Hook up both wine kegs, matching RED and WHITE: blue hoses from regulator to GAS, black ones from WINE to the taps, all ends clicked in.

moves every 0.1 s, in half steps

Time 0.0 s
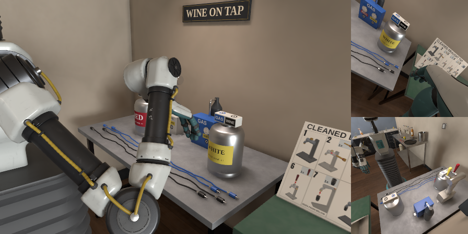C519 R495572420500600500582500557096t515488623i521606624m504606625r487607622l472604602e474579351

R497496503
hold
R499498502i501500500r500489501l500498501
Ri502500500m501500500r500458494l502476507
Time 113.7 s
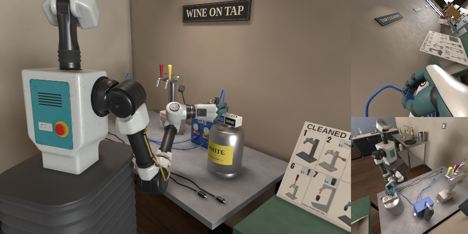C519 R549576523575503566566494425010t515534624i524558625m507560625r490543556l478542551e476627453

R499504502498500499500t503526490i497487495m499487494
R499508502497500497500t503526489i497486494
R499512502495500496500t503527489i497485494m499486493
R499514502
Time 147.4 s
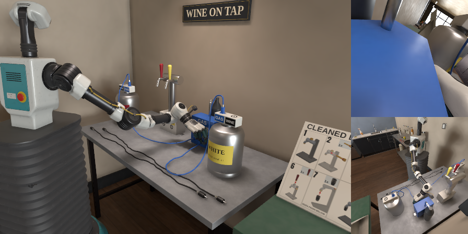C519 R536641571531595492560474425009t514537623i524563626m505560625r489543556l478541551e439600547

R494496498
R490496494
Rt503521492i497485495
Rr500501500
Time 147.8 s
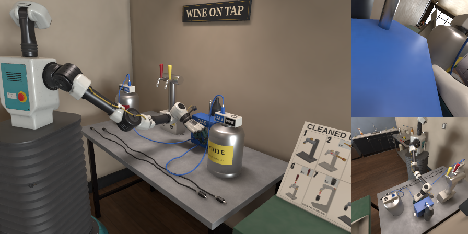C519 R536641571531595493561474425009t515537623i524563626m505559625r489543556l478541551e439601545

Rt502513495i498490497m500493497r500500502l500500501
Rt501499499i499499498m501503499r500499503l501499503
Rt500488501i499505499m501509500r500498508l501498507
Rt499487501i499506499m501510500r500499505
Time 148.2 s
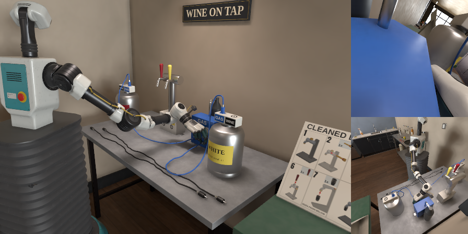C519 R536642571531595492561474425012t516536623i524564625m506561624r490542558l478541553e439601545

Rt499488501i500506500
Rt499495501i500503501r500500502l500500502
Rt500499500
R496492499i500499500r500500502
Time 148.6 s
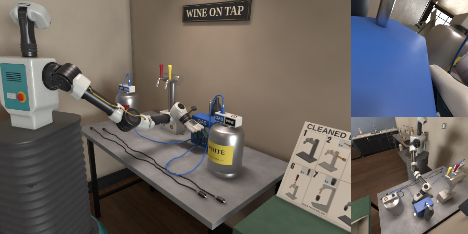C519 R535642570531595492561474425032t515523625i523570626m507570625r490541564l478539559e439601545

R492474501m500499501l501500501
R483458499r500499501
R463458479
R443470459r500499501
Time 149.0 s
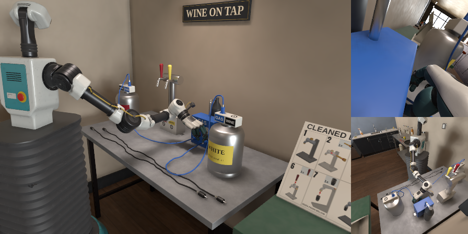C519 R533636570531595492561474425030t515524624i523569625m507569626r490541565l479539560e440601538

R439480454
R447486460
R467492474
hold
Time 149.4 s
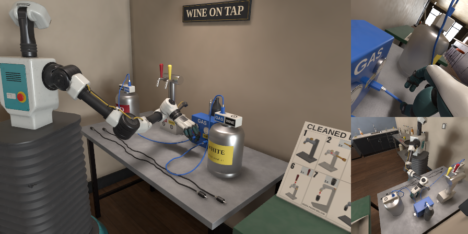C519 R522633561531595492561474425030t515524624i523569625m507569626r490540566l479539560e441600520

hold
hold
hold
hold
R496498499
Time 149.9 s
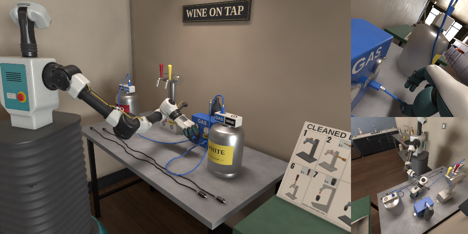C519 R522633561531595492561474425030t515524624i523569625m507569626r490540566l479539560e441599520

hold
hold
hold
R492466512498496493500
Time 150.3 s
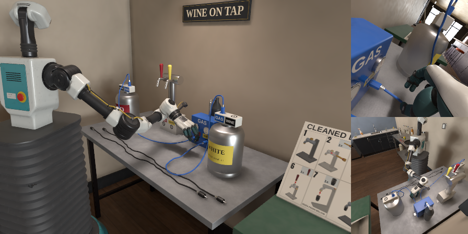C519 R521633561531595492561474425030t515524624i523569625m507569626r490540566l479539560e441599520

R486432525495490485500
R479402537493486478500
R474390543492482475500
R464384548494478474500
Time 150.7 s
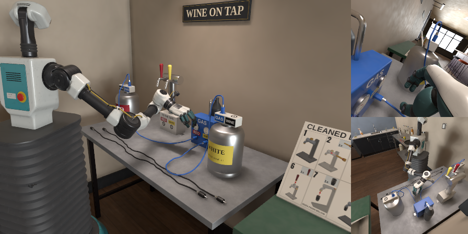C519 R518613570547588492564460434030t515524624i523569625m507569626r490540566l479539560e442599520

R454386551495474472500
R445392553495474472500
R433398551494472474500
R412412538486472473500
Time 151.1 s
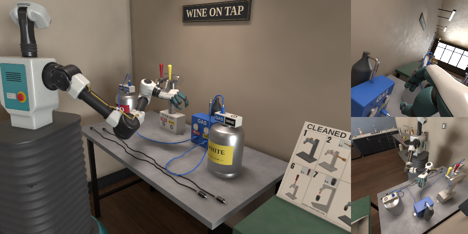C519 R506590580564577499566445449030t515524624i523569625m507569626r490540566l479539560e441601523

R391426520476472472500
R382438500467476477500
R384438485463482485500
R396430480464486490500
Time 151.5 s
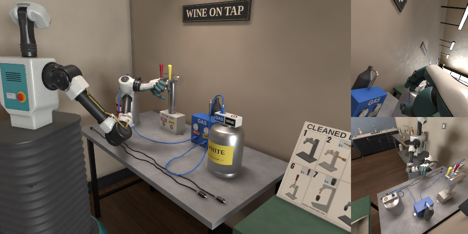C519 R483576579575566494562426474030t515524624i523569625m507569626r490540566l479539560e431611525

R416422481468490494500
R436422483474492496500
R454432487480494499500
R474460491487496500500
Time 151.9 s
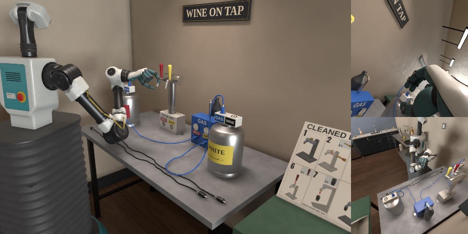C519 R471562575577563487562422490030t515524624i523569625m507569626r490540566l479539560e425615538

R490484497
R496496499
hold
hold
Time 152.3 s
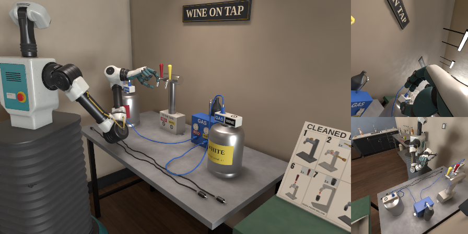C519 R470561575577562487562422492030t515524624i523569625m507569626r490540566l479539560e424615540

hold
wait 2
R497496503
hold
hold
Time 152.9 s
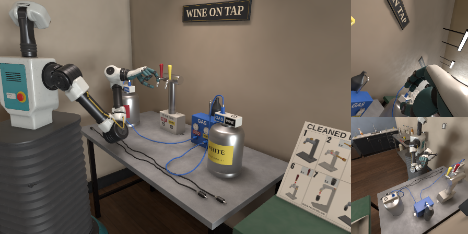C519 R470561576577562487562422492030t515524624i523569625m507569626r490540566l479539560e424615541

hold
B500499500
B498497499
B496493497
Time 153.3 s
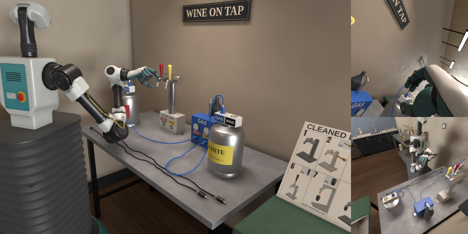C519 R471561575577562486562422492030t515524624i523569625m507569626r490540566l479539560e424615540

B493489495
B491486493
B489483492
B488479490
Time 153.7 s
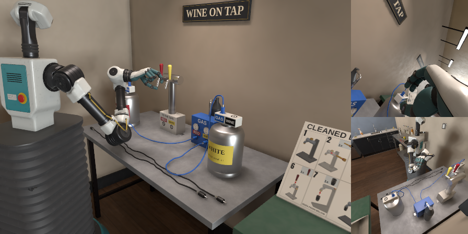C519 R477561566577562485562422490030t515524624i523569625m507569626r490540566l479539560e429615532

B486476489
R497498500 B483474488
B482471487
B481468485
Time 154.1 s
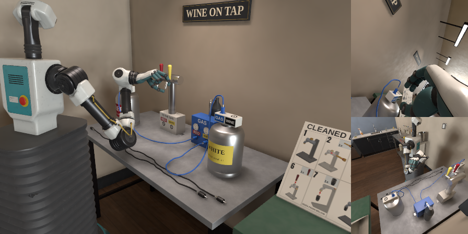C519 R486561549576562482561422488030t515524624i523569625m507569626r490540566l479539560e437615519

B479466484
B477465484
B476463483
B476461481
